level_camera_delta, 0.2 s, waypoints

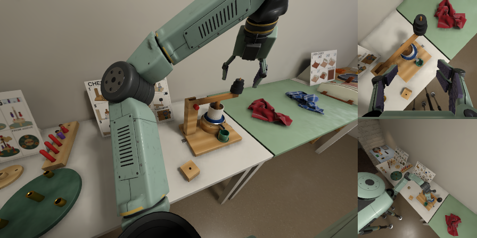R 211 158 407, 15 93 33, 91 1 -42, 90. Base. Head -21 40. Camera 506, 0 64 77, 100 0 0

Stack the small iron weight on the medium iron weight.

R495501491499500500500 B500500500
